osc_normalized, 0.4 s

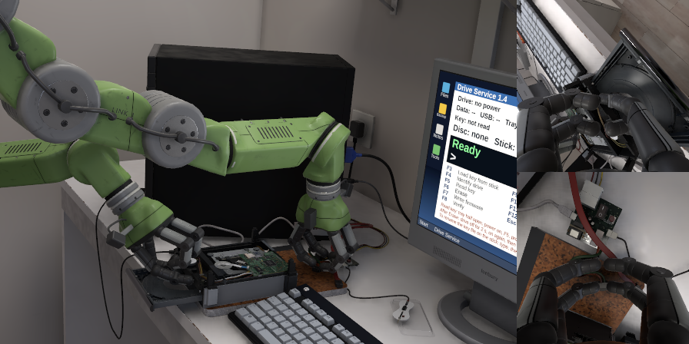R 694 -130 765, 18 8 -98, 40 -92 0, 2, tips 18 -9 130, 18 9 130, -18 12 132, -18 -13 132. L 417 -126 788, 48 -47 -74, -40 63 -66, 0, tips 0 0 147, 18 -11 108, -18 -11 108, -18 11 108. Camera -30 -1055 1304, 50 81 -30, 86 -50 7

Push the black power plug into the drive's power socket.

[-0.075, -0.007, 0.110, -0.019, 0.093, -0.251, 0.96, 0.000, 0.000, 0.000, 0.000, 0.000, 0.000, 0.000, -0.013, -0.014, 0.000, 0.013, -0.009, 0.000, 0.000, 0.000, 0.000, 0.000, 0.000, 1.00, 0.000, 0.000, 0.000, 0.000, 0.000, 0.000, 0.000, 0.000, 0.000, 0.000, 0.000, 0.000]
